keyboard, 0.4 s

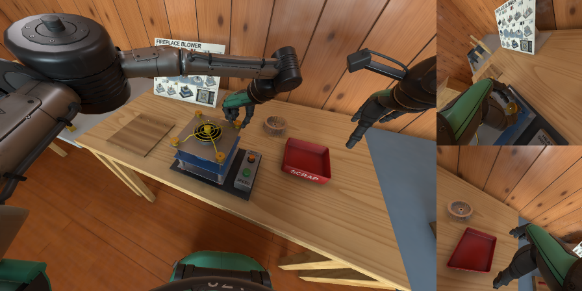R 348 260 275, 0 100 0, 63 0 78, 96, tips 15 -12 123, 21 106 124, 4 106 125, -13 107 122, -28 104 102. L 62 314 380, 0 100 1, 75 0 -66, 29, tips 13 -24 124, 24 -69 126, 6 -68 125, -10 -41 57, -22 -41 52. Base. Head 4 41. Camera 480, -1 75 66, 100 1 0

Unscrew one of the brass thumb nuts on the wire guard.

L> e49 j1 z5 ring 0 0 3 little 0 1 4
